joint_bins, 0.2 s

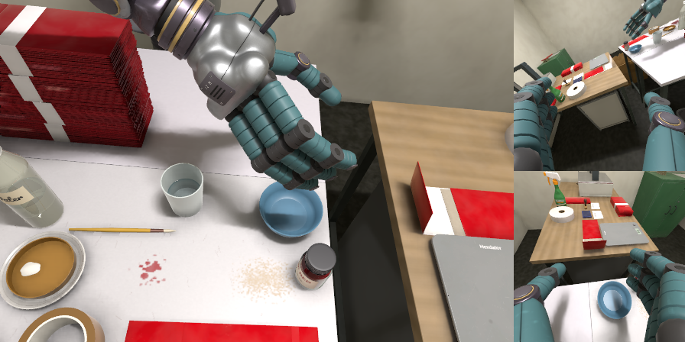R joints 90 41 14 132 119 53 -113, 420 -632 193, 84 -16 -52, -15 -99 6, 144, tips 0 -93 232, 37 79 234, 0 79 234, -37 79 234. L joints 24 67 11 80 46 64 -75, 744 2 265, 1 -96 -28, -91 11 -41, 202, tips 0 120 232, 37 -117 234, 0 -117 234, -37 -117 234. Torso joints 220. Camera 306 -991 573, 2 58 -82, 100 6 7

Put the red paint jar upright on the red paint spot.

123 121 131 132 165 119 130 157 128 133 129 128 122 128 128 122 128 128 122 128 128 128 128 128 128 128 128 255 128 128 128 128 128 128 128 128 128 128 128 128 129
